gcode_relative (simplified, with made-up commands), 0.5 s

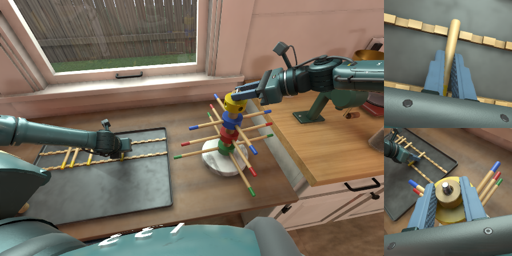R 570 60 319, 10 86 -50, 99 -11 0, 30. L 437 470 23, 45 28 -85, 50 -86 -1, 11. Base. Head 21 45. Camera 105 29 619, 66 25 -71, 36 -93 0

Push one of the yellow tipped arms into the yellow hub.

T1 G91 G1 X0.0 Y0.0 Z0.0 A0.0 B0.0 C0.0 S20.4
T2 G91 G1 X4.0 Y-18.8 Z60.4 A-0.3 B-0.2 C-5.9 S0.1
